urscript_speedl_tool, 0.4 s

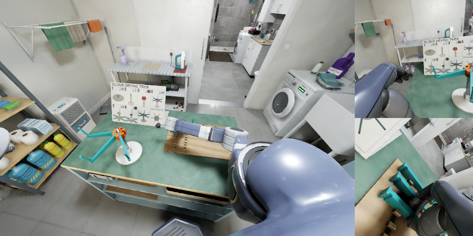R 25 646 540, 25 97 0, 16 -4 99, 5, tips 15 37 124, 24 57 125, 6 57 125, -10 40 64, -21 39 58. L -543 364 159, 43 80 42, 28 32 -91, 96, tips 15 12 123, 21 -106 124, 4 -106 125, -13 -107 122, -28 -104 102. Base. Camera 1532, 0 69 72, 100 0 0

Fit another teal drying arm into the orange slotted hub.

speedl(in_tool([-0.005, 0.000, -0.025, 0.00, 0.00, 0.00]), a=5) # right
rq_move(255) # right
set_thumb([0.000, 0.000, 0.000]) # right
set_index([-0.001, -0.004, 0.001]) # right
set_middle([0.000, -0.004, 0.000]) # right
set_ring([0.000, 0.000, -0.006]) # right
set_little([-0.001, 0.001, -0.004]) # right
speedl(in_tool([0.000, 0.000, 0.000, 0.00, 0.00, 0.00]), a=5) # left
rq_move(0) # left
set_thumb([0.000, 0.000, 0.000]) # left
set_index([0.000, 0.000, 0.000]) # left
set_middle([0.000, 0.000, 0.000]) # left
set_ring([0.000, 0.000, 0.000]) # left
set_little([0.000, 0.000, 0.000]) # left
set_base([0.000, 0.000, 0.000])
